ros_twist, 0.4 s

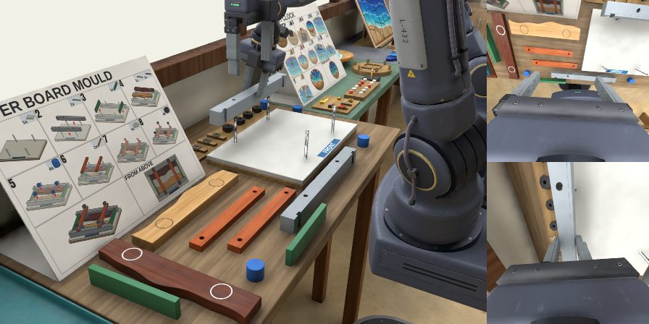R 567 -125 140, 23 0 -97, -97 0 -23, 31. L 422 146 296, 0 0 -100, 0 -100 0, 110. Base. Camera 5 892 515, 45 -77 -45, -86 -50 0

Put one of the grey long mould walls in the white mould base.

right_twist: {linear: {x: -0.002, y: 0.001, z: -0.015}, angular: {x: 0.00, y: 0.00, z: 0.00}}
right_gripper: {position: 0.000}
left_twist: {linear: {x: 0.000, y: 0.000, z: 0.000}, angular: {x: 0.00, y: 0.00, z: 0.00}}
left_gripper: {position: 0.110}
cmd_vel: {linear: {x: 0.000, y: 0.000}, angular: {z: 0.000}}
